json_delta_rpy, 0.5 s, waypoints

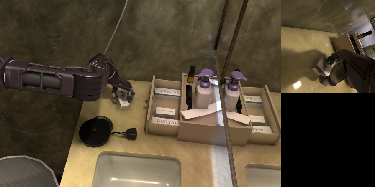R 478 -349 21, -20 -16 -97, 84 -53 -9, 39, tips 13 11 104, 20 63 105, 5 63 105, -8 34 54, -18 33 49. Camera -202 -960 964, 56 43 -70, 64 -77 4

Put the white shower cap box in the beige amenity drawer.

{"arm": {"position": {"x": 31.0, "y": -18.9, "z": 69.4}, "rotation": {"roll": -0.4, "pitch": -0.2, "yaw": 14.9}, "grip": 0.29, "thumb": {"thumb_x": 0.6, "thumb_y": 10.6, "thumb_z": -0.9}, "index": {"index_x": -0.9, "index_y": -4.2, "index_z": -0.6}, "middle": {"middle_x": 0.0, "middle_y": -6.0, "middle_z": -1.0}, "ring": {"ring_x": 0.0, "ring_y": 0.0, "ring_z": -3.3}, "little": {"little_x": 0.0, "little_y": 0.0, "little_z": -2.0}}}
